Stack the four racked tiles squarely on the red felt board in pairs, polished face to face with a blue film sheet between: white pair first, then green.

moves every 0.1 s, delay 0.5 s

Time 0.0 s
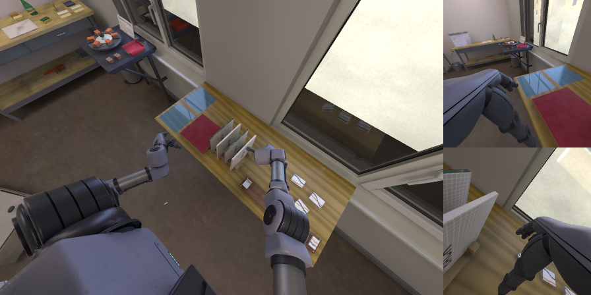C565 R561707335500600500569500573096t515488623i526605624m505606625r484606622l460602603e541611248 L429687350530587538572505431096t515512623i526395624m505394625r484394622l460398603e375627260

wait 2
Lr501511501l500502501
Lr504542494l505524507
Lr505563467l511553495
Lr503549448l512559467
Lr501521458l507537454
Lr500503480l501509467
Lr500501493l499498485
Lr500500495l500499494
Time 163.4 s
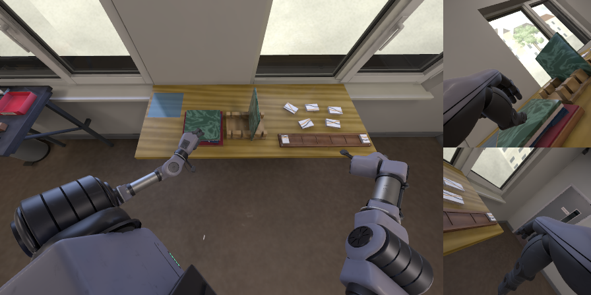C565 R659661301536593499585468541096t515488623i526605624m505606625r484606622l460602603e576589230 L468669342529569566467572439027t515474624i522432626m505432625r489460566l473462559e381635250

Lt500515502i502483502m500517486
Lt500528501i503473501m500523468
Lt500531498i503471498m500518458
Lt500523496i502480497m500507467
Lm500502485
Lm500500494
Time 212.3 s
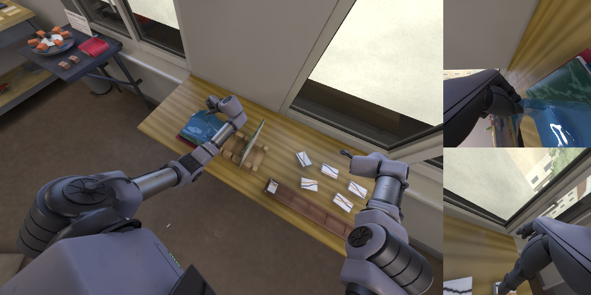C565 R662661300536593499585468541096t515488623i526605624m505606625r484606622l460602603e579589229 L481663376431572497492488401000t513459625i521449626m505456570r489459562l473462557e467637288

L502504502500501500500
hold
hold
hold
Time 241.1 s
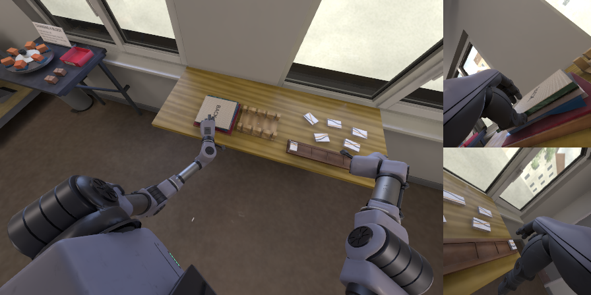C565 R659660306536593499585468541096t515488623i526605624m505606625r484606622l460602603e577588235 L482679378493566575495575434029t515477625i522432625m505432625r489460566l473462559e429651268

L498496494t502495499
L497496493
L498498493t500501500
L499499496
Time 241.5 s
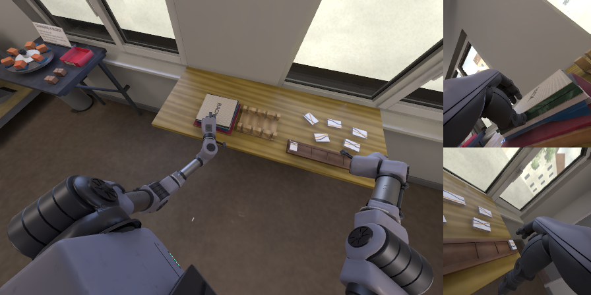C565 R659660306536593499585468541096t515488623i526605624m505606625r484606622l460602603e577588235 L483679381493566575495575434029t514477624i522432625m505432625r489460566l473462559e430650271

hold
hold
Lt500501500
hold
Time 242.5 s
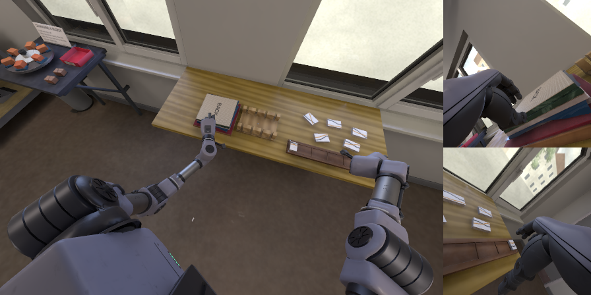C565 R660660306536593499585468541096t515488623i526605624m505606625r484606622l460602603e577588235 L482677379493566575495575434027t515474624i522432625m505432625r489460566l473462559e429651268

L498495493t500504500i500496500m500496500
L496489487t500507500i501493500m500492500
L494483482t500510500i501490500m500490500
L493475478t500511500i501489500m500489500
L492469477t500510500i501491500m500491500
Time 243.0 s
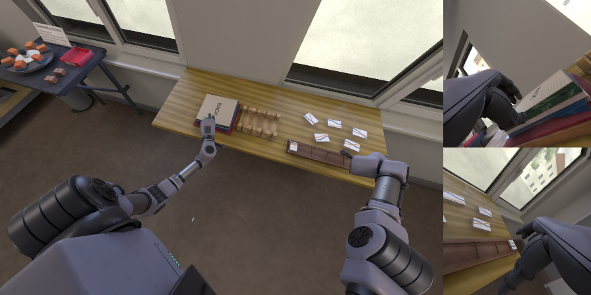C565 R660660306536593499585468541096t515488623i526605624m505606625r484606622l460602603e577588235 L482677378493566575495575434027t515474624i522432625m505432625r489460566l473462559e428651268

L493465478t500506500
L494466480
L496474485
L497483491
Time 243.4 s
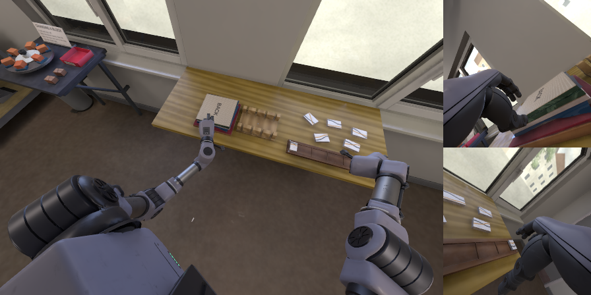C565 R659660306536593499585468541096t515488623i526605624m505606625r484606622l460602603e577588235 L480673373493566575495575434041t515481624i523425625m505425625r489460566l473462559e426651263

L498491496
hold
hold
hold
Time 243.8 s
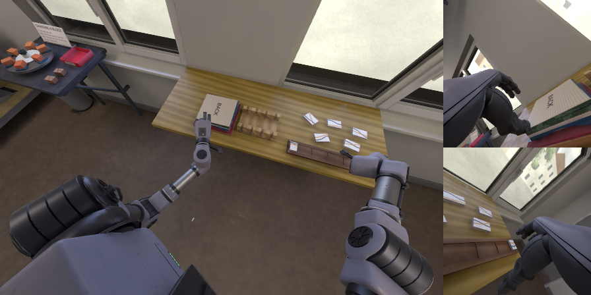C565 R659660306536593499585468541096t515488623i526605624m505606625r484606622l460602603e577588235 L477660364493566575495575434059t515490624i524416625m505416625r489460566l473462559e422651254

hold
hold
hold
hold
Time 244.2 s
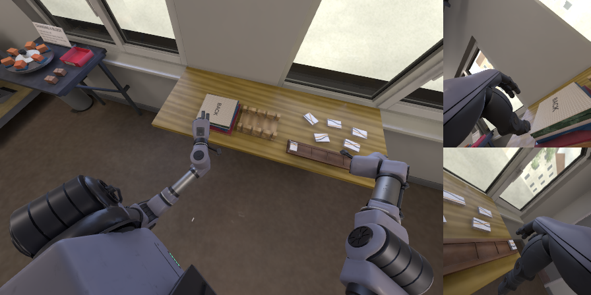C565 R659660306536593499585468541096t515488623i526605624m505606625r484606622l460602603e577588235 L476655362493566575495575434060t515490624i524416625m505416625r489460566l473462559e422651251

hold
hold
hold
hold
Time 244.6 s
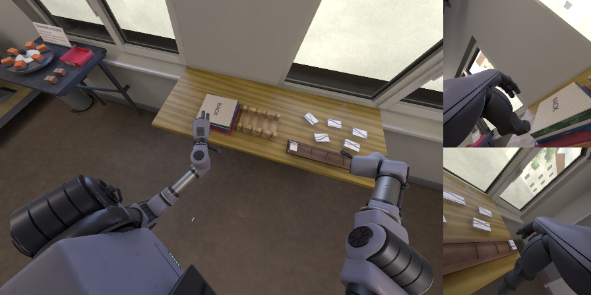C565 R659660306536593499585468541096t515488623i526605624m505606625r484606622l460602603e577588235 L476655362493566575495575434060t515490624i524416625m505416625r489460566l473462559e422651251

hold
hold
hold
hold
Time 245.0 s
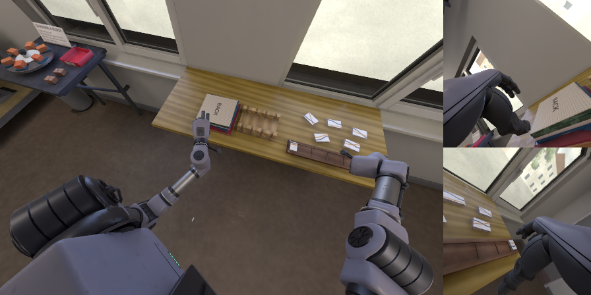C565 R659660306536593499585468541096t515488623i526605624m505606625r484606622l460602603e577588235 L476655362493566575495575434060t515490624i524416625m505416625r489460566l473462559e422651251

done
